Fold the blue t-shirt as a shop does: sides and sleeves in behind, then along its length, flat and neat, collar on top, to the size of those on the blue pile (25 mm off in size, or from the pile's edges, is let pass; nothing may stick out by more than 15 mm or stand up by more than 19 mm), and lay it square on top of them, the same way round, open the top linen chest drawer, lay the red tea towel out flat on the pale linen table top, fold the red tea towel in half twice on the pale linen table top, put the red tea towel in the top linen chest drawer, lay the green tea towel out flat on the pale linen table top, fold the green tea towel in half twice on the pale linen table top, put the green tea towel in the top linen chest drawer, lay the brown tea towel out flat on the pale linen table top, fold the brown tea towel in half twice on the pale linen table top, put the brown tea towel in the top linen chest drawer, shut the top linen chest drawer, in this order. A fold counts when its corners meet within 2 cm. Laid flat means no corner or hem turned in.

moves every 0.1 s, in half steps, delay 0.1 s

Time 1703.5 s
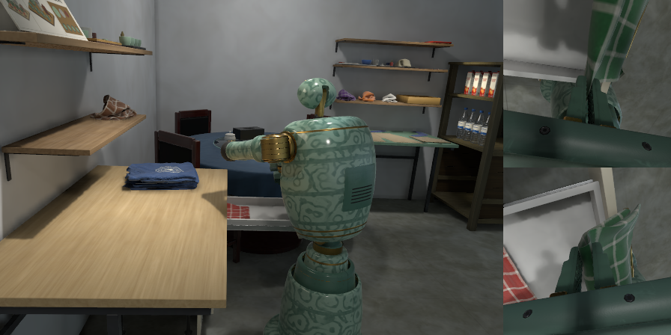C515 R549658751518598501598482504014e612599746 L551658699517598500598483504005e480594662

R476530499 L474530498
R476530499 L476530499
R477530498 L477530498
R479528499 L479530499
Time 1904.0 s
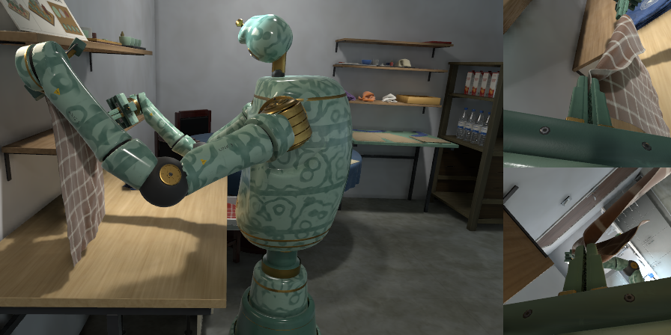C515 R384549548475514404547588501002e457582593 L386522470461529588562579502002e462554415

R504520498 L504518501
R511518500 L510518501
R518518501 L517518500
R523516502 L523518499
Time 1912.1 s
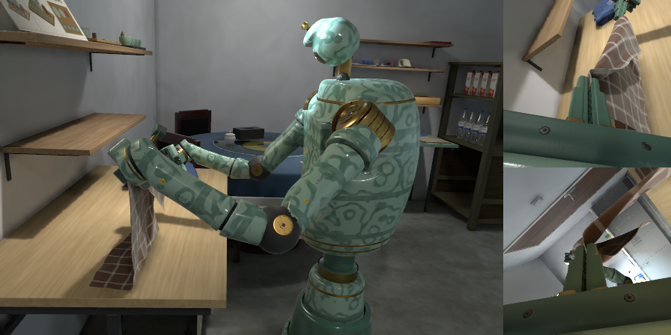C515 R427591549475515404547588501002e511591586 L428564471463531588567575501002e515575417

R540548502 L533546501
R548558502 L541556500
R545556502 L541552500
R544554500 L541552500
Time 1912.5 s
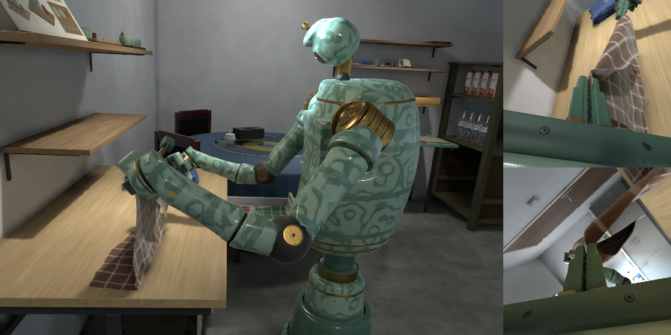C515 R435600550474514404547588501002e520598585 L435573471463531587566575502002e523582416

R544554500 L541552500
R544548500 L541546500
R542546502 L542544502
R542542502 L542540502
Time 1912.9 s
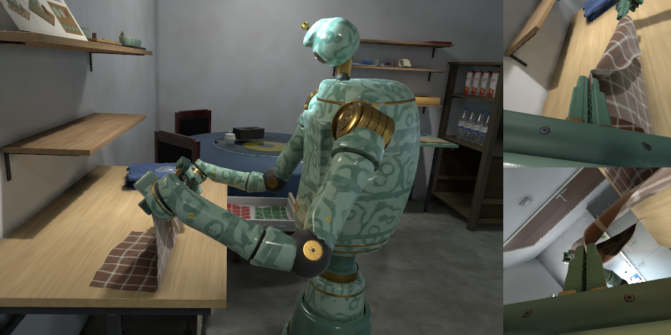C515 R444611550474515404547588501002e529602584 L444583471463531587566575502002e534588415

R540536502e534514488 L541536500
R538532500 L542534499
R540526499 L544530500
R538518500 L545524502
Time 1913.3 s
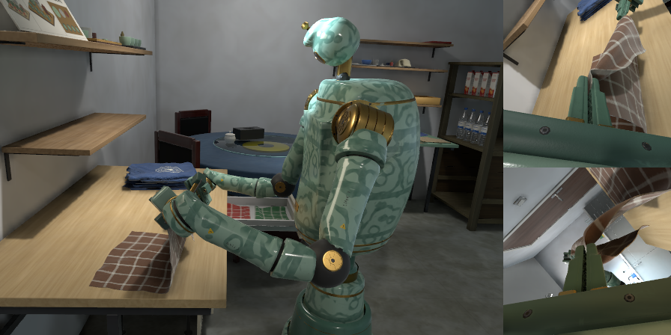C515 R452619550474514404547588501002e536605582 L453591471463531588567575502002e543592414

R537514502 L545520502
R535508500 L545514502
R538504500500498503500 L547512500
R538502500 L551510502
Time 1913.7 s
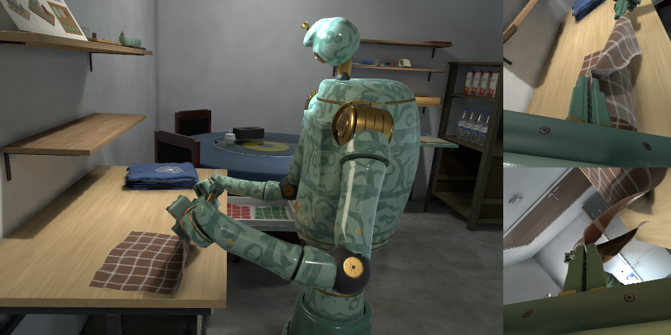C515 R460621550474514404547588501002e544608582 L462595472463531587567575501002e553594413

R538502500500500503500 L554508501
R538500500 L554506501e554504499
R538500500500500503500 L555506500
R537500502 L555506500
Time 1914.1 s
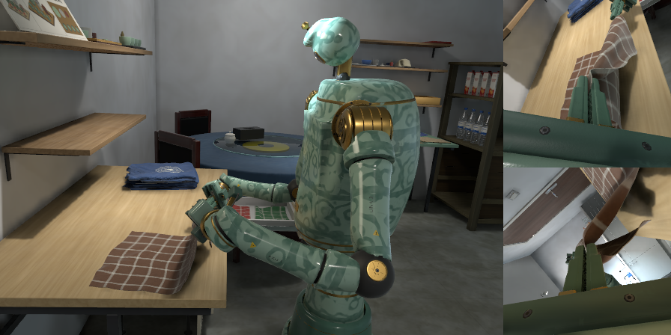C515 R468622550474514404545589501002e552609581 L473597472463531587566575502002e565594413

R534502502499498501500 L554506501
R533502501500498503500e527502492 L552506503
R530500501500500503500 L550506503
R525500499500500503500 L547506500
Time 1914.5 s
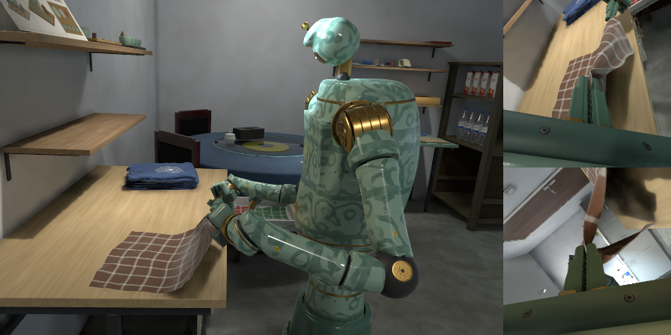C515 R475622551474514404543590501002e558610580 L485598472463531588567575501002e576593413

R521502501 L541506500
R517502500500500503500 L537508502
R511502500 L530510501
R506506500499500501500 L525514499
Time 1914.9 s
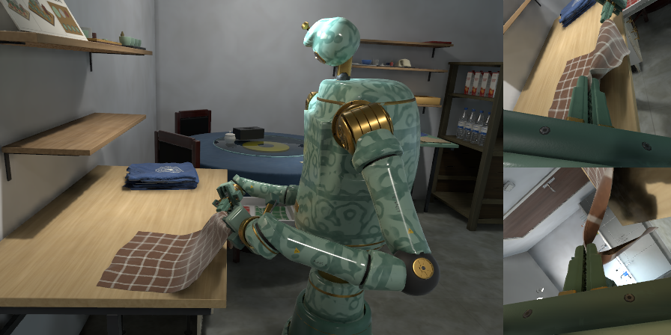C515 R479622551474513404541591501002e562610579 L493599472463531588567575501002e585592414

R504508501499500499500 L521518501
R501510501 L520522502
R503514500500500497500 L518526501
R503518500 L517530500
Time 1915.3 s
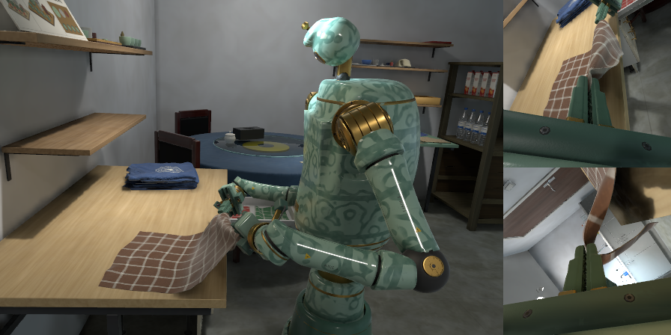C515 R480625551474513404542591501002e562610579 L498604473463531588566575501002e590592417

R503520500500500497500 L514532500
R500520500 L511534500499500499500
R500520500501500499500 L508532500
R500514500 L504520501
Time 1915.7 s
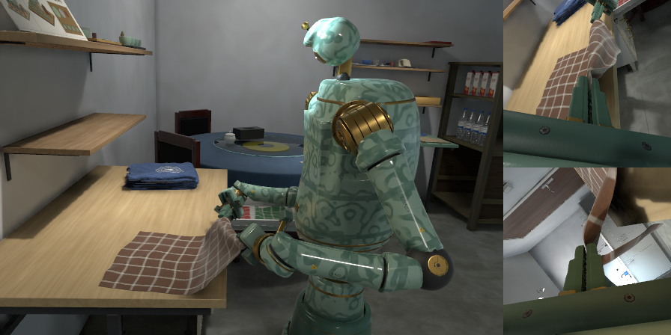C515 R480629551474513404543590501002e561610579 L500611473464531588567574501002e592593420

R501504501501500499500
L500500500
hold
R500500500
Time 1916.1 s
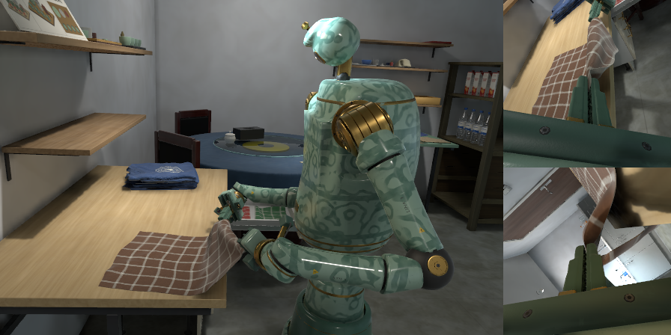C515 R480630551474514404544590501002e561610579 L501612473464532588567574501002e593593420

hold
hold
hold
hold
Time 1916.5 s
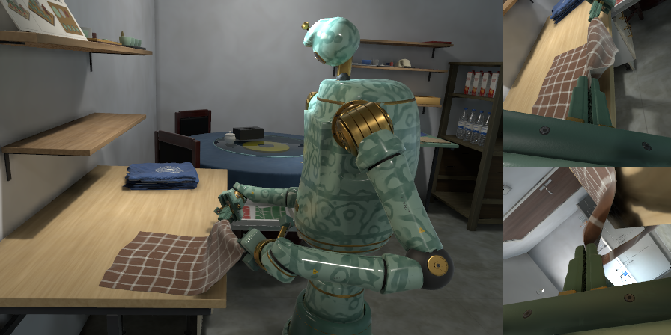C515 R480630551474514404544590501002e561610579 L501612473464532588567574501002e592593420

R500500500500500500510 L506508500e509506514
R500502500500500500518 L510516501501498501500e512506519
L511520500e513504518
R500500500500500500510 L511522500499500501500
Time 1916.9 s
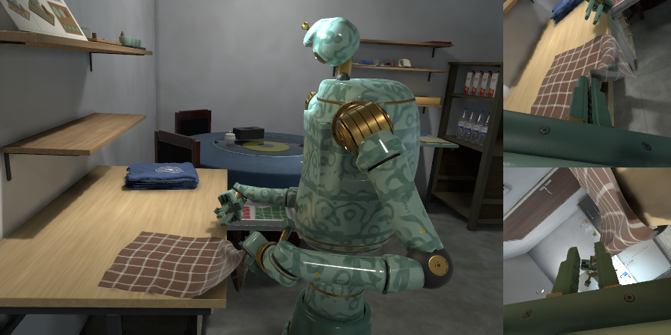C515 R480630551474514404544590501020e561610579 L502615473463531588566575502002e595594423

R500500500 L511522500
R500500503500500500505 L510520501499500501500
R506496517 L510520501
R509492531500500500505 L508520500500500503500
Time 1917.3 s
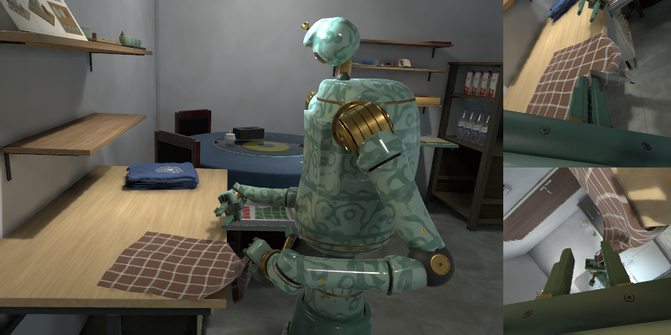C515 R481630552474514404544590501035e562610580 L504620473462531587565576501002e596594426

R511488538 L508522500
R509484537500502497500e509500522 L507522501
R503484525505506491500e513500507 L507522501
R496486510511512483497 L508522500500500503500
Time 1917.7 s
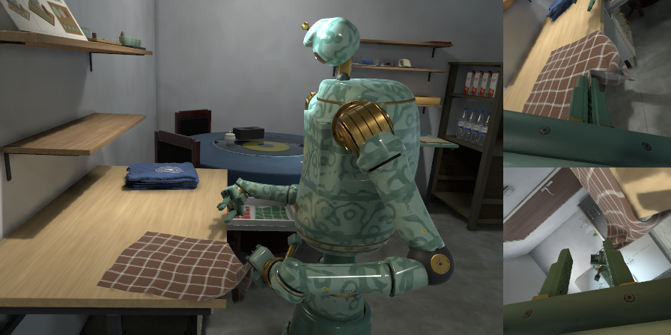C515 R482627559473516405546589502040e564610585 L506624473462530587564576501002e597595428

R487484502512516478500 L508520500
R483482500512518478496 L507520501500500503500
R479482502514516480500 L506522500
R475482501515516478500 L506522500499500501500
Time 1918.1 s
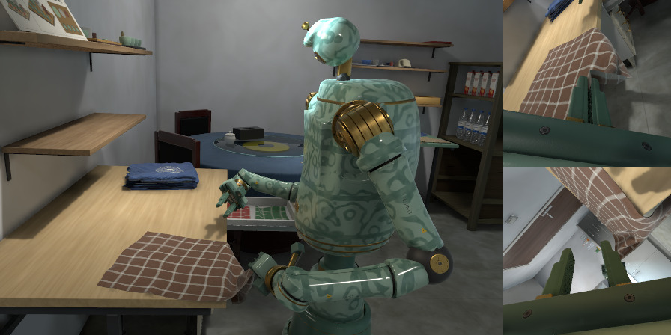C515 R479624559466530411560580504035e566610583 L507629473461529588563578502002e598596431

R472480501514516477500 L506522500499500501500
R469482501512518478497 L504520501500500503500
R468486502514516480500 L503514500
R468488502515516478500e470500502
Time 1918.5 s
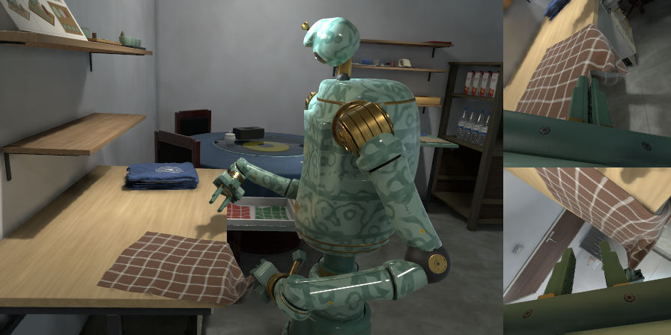C515 R472621560462545420573568504032e562610585 L508633473461529588561579501002e598597433

R469492501515516478500e466498501
R467496499515516478494e466498501
R466500498519514483500
R465502500525514485496
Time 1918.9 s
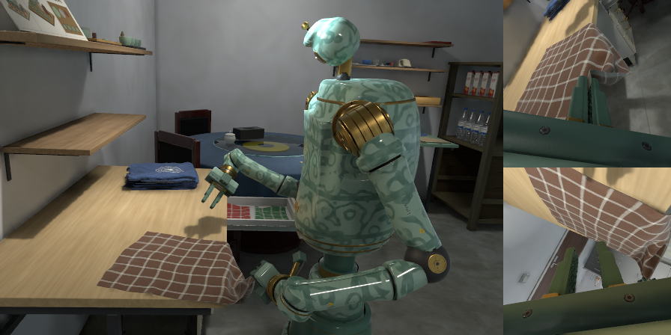C515 R465620560461561431583556503026e554609585 L508633473461529587561579501002e598597433

R463504495527514487500
R460504490528514488496
R457504487528512488500e446490479
R454502484527512487495
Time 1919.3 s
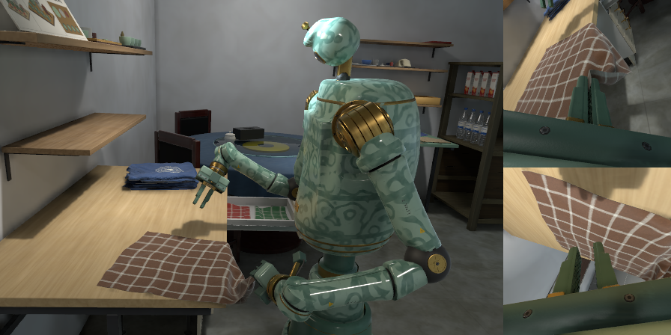C515 R457621558462577449588547505018e544608583 L508633473461529587561579501002e598597433

R451500479527514487500
R451502476528514488497
R448502473528512488500
R447502472528512488500
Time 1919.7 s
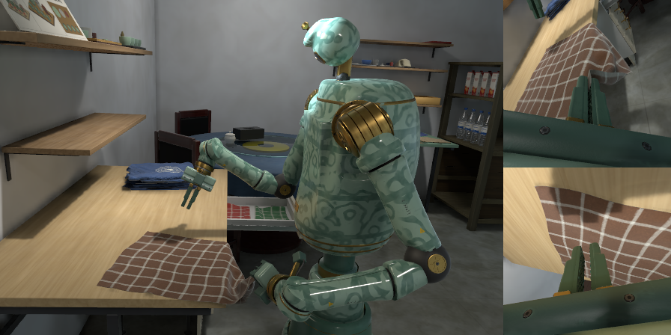C515 R446622553466589469593537505009e530603577 L508633473461529587561579501002e598597433

R445502470528512488500
R443502468528514488491
R441500466528514488500
R444498466525512488500
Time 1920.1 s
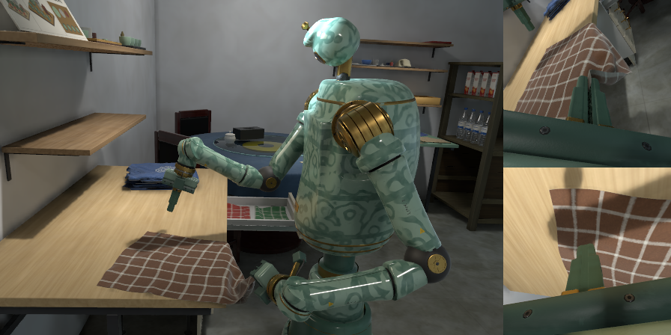C515 R434622547473596492596528503000e515593570 L508633473461529587561579501002e598597433

R465498478515506493500
R488500492506502497500
R500500500
L501498501
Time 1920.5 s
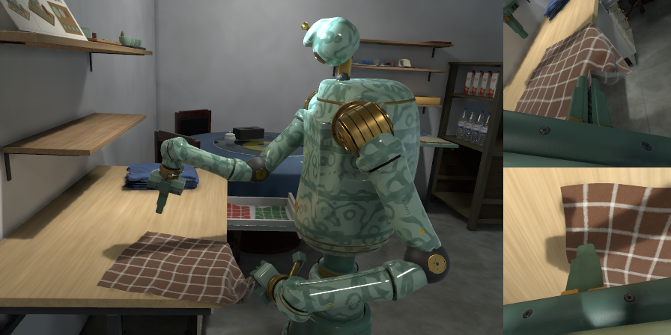C515 R429622544476597500597524502000e508587566 L508633473461529587561579501002e598597433

hold
R493514504500500506500
R481536515499500513500
R472552521500500517500
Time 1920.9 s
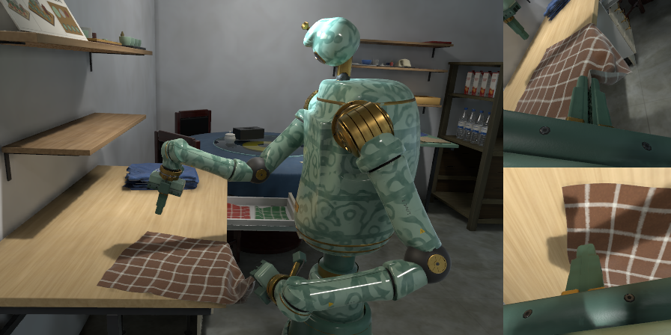C515 R427626545472596500596528502000e509588569 L508633473461529587561579501002e598597433

R471556519501500520500
R472552515499498521500
R476550511498498520500
R480548509499500518500
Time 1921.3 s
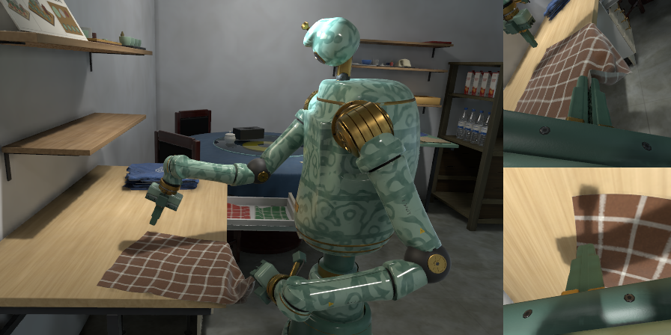C515 R421637549460592499592540502000e511591576 L508633473461529587561579501002e598597433

R483548506499500516500
R489540503499500510500
R496530502
R499520501
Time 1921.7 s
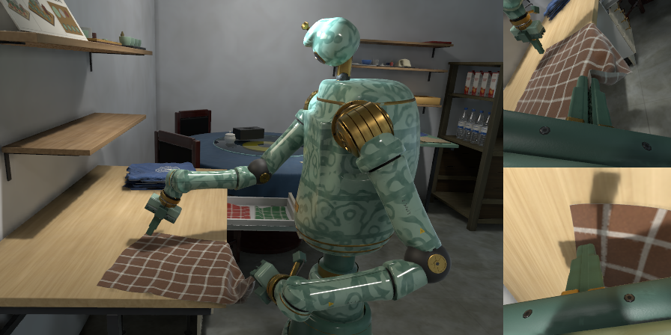C515 R419646550453588499588547502000e511591577 L508633473461529587561579501002e598597433

R500512500
R500506500
hold
hold
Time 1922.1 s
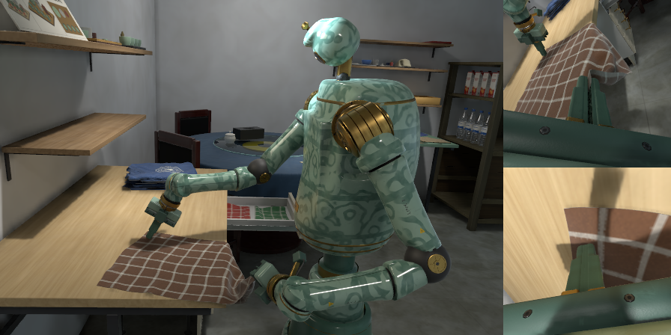C515 R419648550453588499588547502000e511591577 L508633473461529587561579501002e598597433

hold
L500500500500500500510
hold
hold
hold
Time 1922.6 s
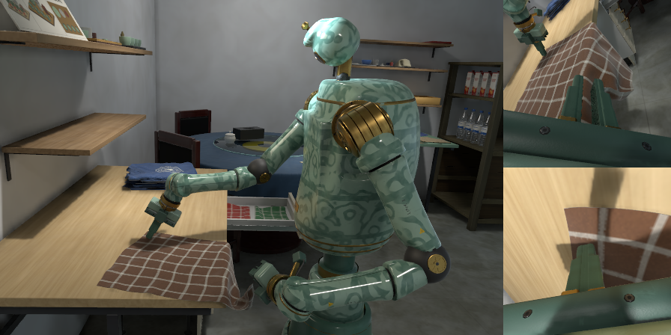C515 R419648550453588499588547502000e511591577 L508633473461529587561579501012e598597433

L501498501500500500511
hold
hold
hold
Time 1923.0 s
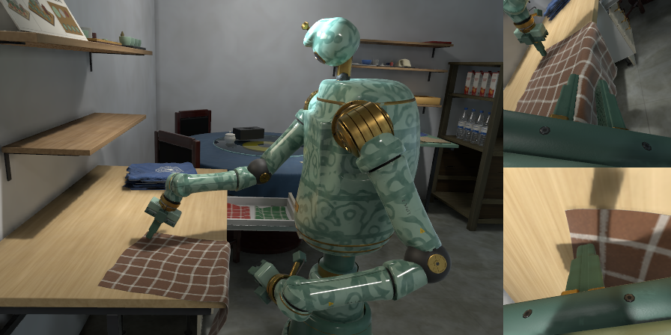C515 R419648550453588499588547502000e511591577 L508633473461529587561579501023e598597433

L500500500500500500511
hold
hold
hold
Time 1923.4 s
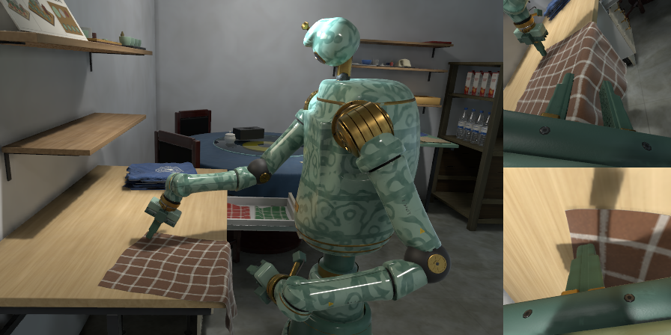C515 R419648550453588499588547502000e511591577 L508633473461529587562579501034e598597433

L504496490500500500505
L512490473
L517484461500500500505
L519480457
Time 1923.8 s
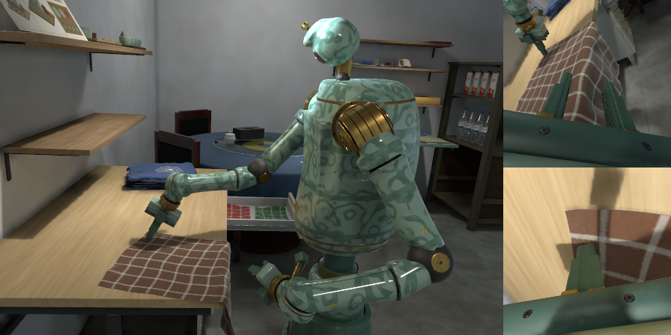C515 R419648550453588499588547502000e511591577 L510631468461529587562579501044e600594430

L510476469497496497500
L497476486491492492500
L483478495487488485495
L469476498485486483500
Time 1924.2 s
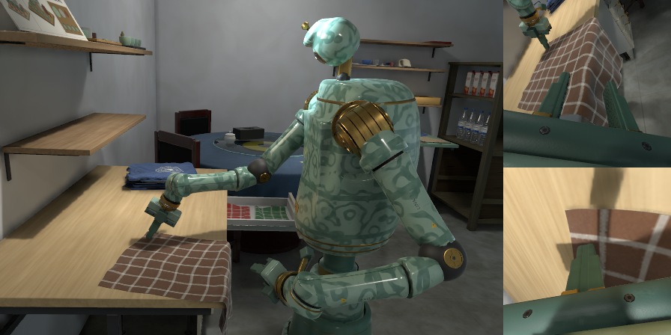C515 R419648550453588499588547502000e511591577 L510627464459536583566575500043e602591426

L458472498485486483494
L450470500485486486500e467504474
L442470500485486486500e453508472
L436472500484486485500e438508466
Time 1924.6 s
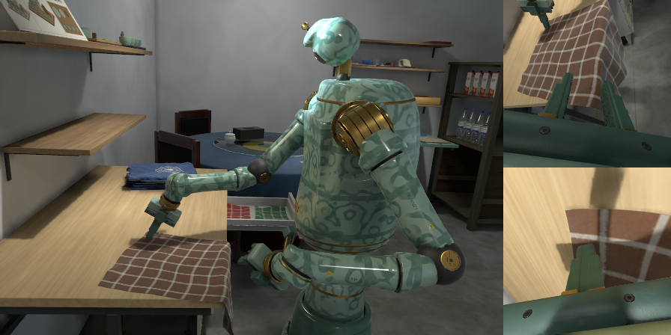C515 R419648550453588499588547502000e511591577 L499621464455550574574567500037e596591420

L434476500485486483496e427506464
L434480500485486483500e420506468
L432484502484486485500e414506474
L432488502484486485500e413506481
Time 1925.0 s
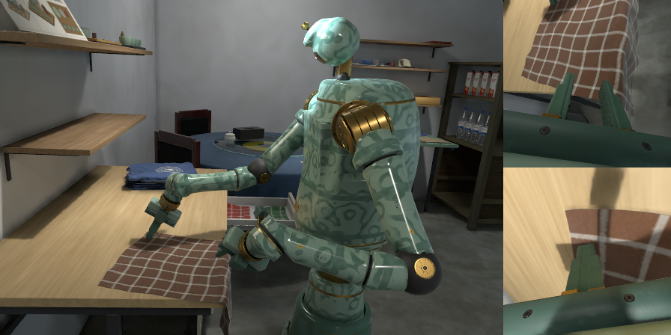C515 R419648550453588499588547502000e511591577 L485617464455563563582558500033e579592413

L436494503484486485493e412506488
L438498504481488488500e412504497
L436502506480490489496e411504507
L435502510477490489500e408502515
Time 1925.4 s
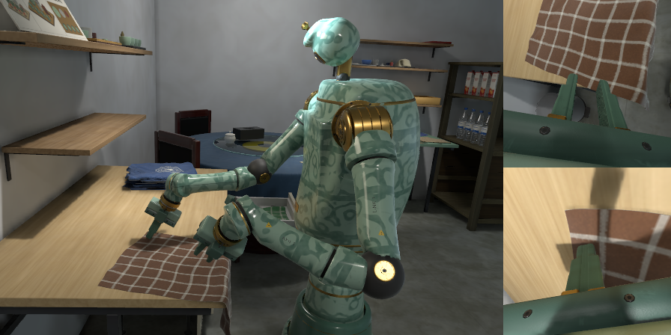C515 R419648550453588499588547502000e511591577 L471617464457575550587549501022e560593412

L435504513477490489496e406502524
L433502516477490489500e403500532
L431504517479490491495e406498541
L428504520479490491500e406492549
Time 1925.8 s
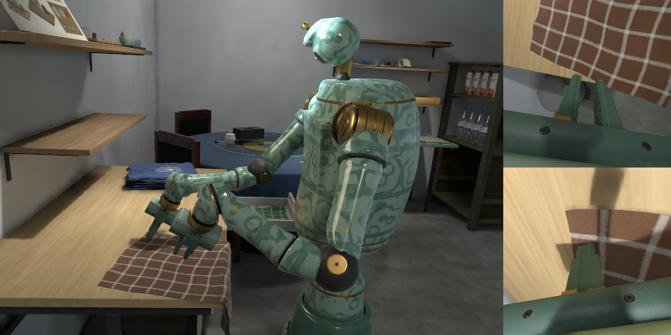C515 R419648550453588499588547502000e511591577 L456618467460585534591542500013e539593418

L427506525477490489497e407488558
L424506527477490489500
L423506529477490489500
L423508529479490491500
